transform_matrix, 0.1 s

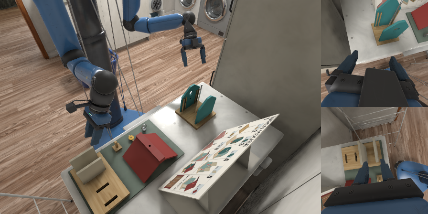R 464 -359 1019, 1 -46 -89, -100 5 -4, 35. L 432 281 1020, 57 -30 -76, -47 -88 0, 94. Base. Camera 903 -462 1605, -47 49 -74, 71 71 2
right matrix: -0.065 -0.998 0.007 0.464 -0.885 0.055 -0.462 -0.359 0.460 -0.036 -0.887 1.019; gripper: 0.035
left matrix: 0.675 -0.467 0.571 0.432 -0.356 -0.884 -0.303 0.281 0.646 0.002 -0.763 1.020; gripper: 0.094
base: 0.000 0.000 0.000

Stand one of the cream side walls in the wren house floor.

right matrix: -0.053 -0.998 -0.024 0.459 -0.881 0.058 -0.469 -0.389 0.470 -0.003 -0.883 1.003
left matrix: 0.675 -0.467 0.571 0.432 -0.356 -0.884 -0.302 0.281 0.646 0.001 -0.763 1.021
